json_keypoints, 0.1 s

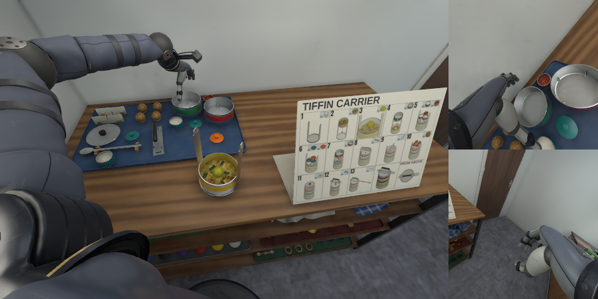R 208 -549 323, 35 -1 -94, 80 -52 30, 26, tips 15 26 124, 24 67 125, 6 67 125, -10 40 66, -21 39 59. L 635 506 129, 0 0 -100, -94 -33 0, 96, tips 15 30 112, 21 -124 112, 4 -124 114, -12 -125 110, -29 -120 89. Head 30 49. Camera 118 39 543, 57 33 -75, 50 -87 0
{"right": {"points": [166.1, -547.7, 435.8, 189.7, -537.3, 316.3, 226.4, -561.4, 330.4], "thumb": [15.1, 25.8, 124.0], "index": [24.0, 66.7, 125.4], "middle": [6.0, 67.1, 125.0], "ring": [-10.1, 40.2, 66.1], "little": [-21.2, 38.9, 59.2]}, "left": {"points": [635.3, 506.6, 248.6, 580.4, 487.1, 128.8, 689.9, 525.4, 128.5], "thumb": [15.2, 30.4, 112.4], "index": [21.1, -123.9, 112.1], "middle": [4.1, -124.2, 113.7], "ring": [-12.5, -125.1, 109.6], "little": [-29.3, -120.3, 88.7]}, "head": [0.520, 0.849]}

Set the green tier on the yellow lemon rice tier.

{"right": {"points": [166.1, -547.8, 435.9, 189.5, -537.4, 316.5, 226.3, -561.5, 330.5], "thumb": [15.0, 25.4, 123.8], "index": [24.4, 66.2, 125.3], "middle": [6.1, 66.8, 125.8], "ring": [-10.1, 40.3, 66.0], "little": [-21.2, 39.2, 59.0]}, "left": {"points": [650.0, 524.2, 230.3, 595.2, 507.2, 110.0, 706.0, 541.3, 110.6], "thumb": [15.2, 31.2, 111.4], "index": [21.1, -124.1, 112.0], "middle": [4.1, -123.9, 113.3], "ring": [-12.4, -125.7, 108.9], "little": [-29.3, -120.2, 88.8]}}
